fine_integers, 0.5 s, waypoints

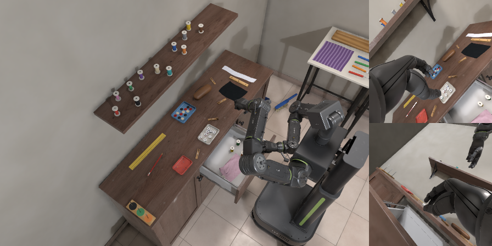R 321 69 265, 65 50 -57, 46 34 82, 4, tips 12 31 105, 20 47 105, 5 47 105, -8 34 56, -18 33 50. L 473 54 568, 16 -4 -99, -96 24 -17, 40, tips 12 -13 105, 20 -66 106, 5 -66 105, -8 -34 55, -18 -33 50. Base. Camera 69 959 1903, 38 -41 -83, -80 -60 -7
32054,6949,26499,11016,22151,11613,384,1235,3101,10487,1990,4743,10550,515,4749,10533,-843,3399,5555,-1758,3264,5013,47303,5412,56812,-18602,23967,-2038,4044,1210,-1271,10482,1956,-6578,10559,527,-6574,10524,-831,-3408,5517,-1788,-3298,5037,0,0,0

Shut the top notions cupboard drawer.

26452,7072,16936,10211,20925,13074,390,1269,3132,10434,2036,4784,10593,509,4724,10461,-885,3380,5566,-1733,3264,5019,47389,5215,57141,-18581,23955,-2135,4072,1222,-1247,10482,1953,-6586,10557,524,-6580,10521,-832,-3407,5526,-1770,-3294,4963,-12,5,1
